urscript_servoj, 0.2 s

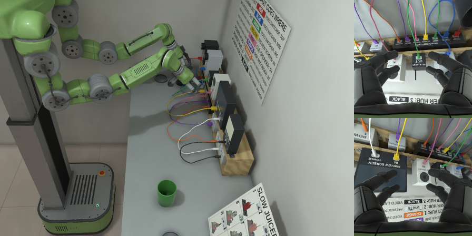R joints -19 4 71 40 25 -84 -66, 696 21 274, 65 24 -72, -34 94 0, 60, tips 19 -38 138, 18 39 139, -18 38 139, -18 -38 138. L joints 8 1 61 56 42 -101 -75, 678 236 228, 58 -11 -81, 18 98 0, 59, tips 18 38 139, 18 -37 138, -18 -38 139, -18 38 139. Torso joints 799. Base. Camera 442 -1076 1070, 12 73 -68, 99 -8 9
servoj([-0.3383, 0.0745, 1.2337, 0.7035, 0.4322, -1.4697, -1.1528]) # right
rq_move(133) # right
set_thumb([0.019, -0.038, 0.138]) # right
set_index([0.018, 0.039, 0.139]) # right
set_middle([-0.018, 0.038, 0.139]) # right
set_ring([-0.018, -0.038, 0.138]) # right
servoj([0.1426, 0.0225, 1.0584, 0.9861, 0.7352, -1.7639, -1.3047]) # left
rq_move(136) # left
set_thumb([0.018, 0.038, 0.139]) # left
set_index([0.018, -0.037, 0.138]) # left
set_middle([-0.018, -0.038, 0.139]) # left
set_ring([-0.018, 0.038, 0.139]) # left
set_torso([0.799])
set_base([0.000, 0.000, 0.0000])

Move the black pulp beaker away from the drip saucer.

servoj([-0.3459, 0.0210, 1.2738, 0.7329, 0.4154, -1.5002, -1.1116]) # right
set_thumb([0.019, -0.037, 0.138]) # right
set_index([0.018, 0.038, 0.139]) # right
servoj([0.1423, -0.0266, 1.0947, 1.0188, 0.7286, -1.7940, -1.2662]) # left
rq_move(135) # left
set_index([0.018, -0.038, 0.138]) # left
set_base([0.000, 0.000, 0.0001])
